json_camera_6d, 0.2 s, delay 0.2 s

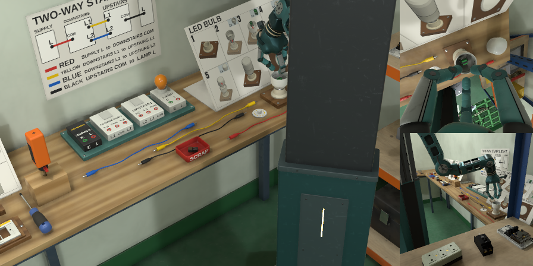R 261 -222 2079, 25 64 72, 95 -3 -31, 21, tips 0 -19 152, 16 9 152, -17 10 153. Base. Camera 1240, -6 -79 -61
{"arm": {"position": [0.261, -0.222, 2.079], "rotation": [0.172, -0.765, 0.620, 0.952, -0.034, -0.305], "gripper": 0.021, "thumb": [0.000, -0.019, 0.152], "index": [0.016, 0.009, 0.152], "middle": [-0.017, 0.010, 0.153]}, "base": [0.000, 0.000, 0.000]}

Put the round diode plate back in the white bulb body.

{"arm": {"position": [0.255, -0.218, 2.074], "rotation": [0.139, -0.742, 0.656, 0.964, -0.049, -0.260], "gripper": 0.021, "thumb": [0.000, -0.019, 0.152], "index": [0.017, 0.009, 0.152], "middle": [-0.016, 0.010, 0.153]}, "base": [0.000, 0.000, 0.000]}
